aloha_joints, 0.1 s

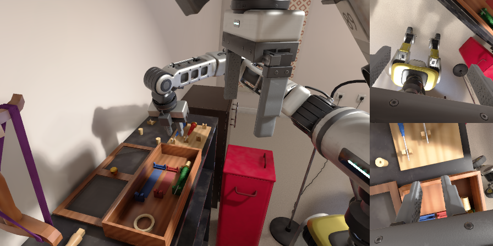R joints 125 56 -122 96 101 -107 147, 407 -377 106, -22 -30 -93, -91 42 8, 29. L joints 153 2 -113 67 -26 102 -121, 341 -22 346, 0 0 -100, 0 -100 0, 110. Torso joints 481. Base. Camera 464 246 469, -12 -88 -47, -99 14 0
[2.675, 0.032, -1.964, 1.177, -0.449, 1.776, -2.107, 1.00, 2.187, 0.975, -2.130, 1.670, 1.765, -1.871, 2.560, 0.26, 0.481, 0.000, 0.000, 0.000]

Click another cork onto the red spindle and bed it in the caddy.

[2.675, 0.032, -1.965, 1.179, -0.450, 1.775, -2.107, 1.00, 2.245, 1.137, -2.154, 1.742, 1.649, -1.876, 2.491, 0.26, 0.481, 0.000, 0.000, 0.000]
